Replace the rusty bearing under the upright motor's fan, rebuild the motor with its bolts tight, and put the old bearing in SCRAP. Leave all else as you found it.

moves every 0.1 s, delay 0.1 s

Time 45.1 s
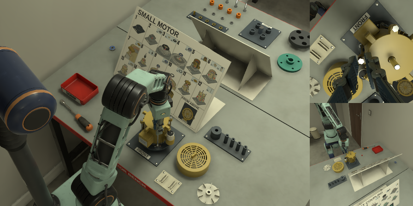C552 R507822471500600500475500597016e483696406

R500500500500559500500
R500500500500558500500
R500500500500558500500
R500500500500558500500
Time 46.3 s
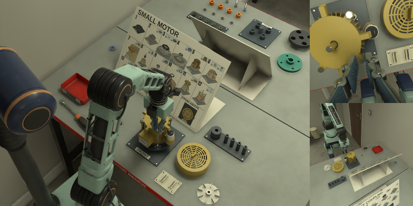C552 R507822471500600500570500429016e474695411

R500500499500559500500
R500500500500558500500
R500500500500558500500
R500501500500558500500
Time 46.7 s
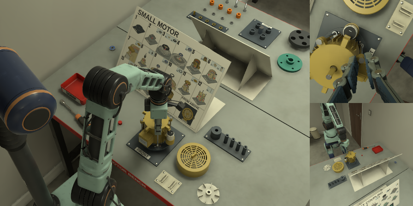C552 R507822471500600500491500400016e471695413

R500501500500559500500
R500500500500559500500
R500500500500559500500e489501507
R500500500500559500500
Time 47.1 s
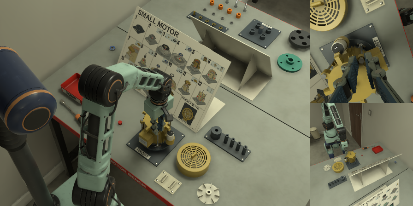C552 R507822471500600500417500444016e468695415

R500500500500554500484
R500500500500533500500
R500500500500512500500
hold
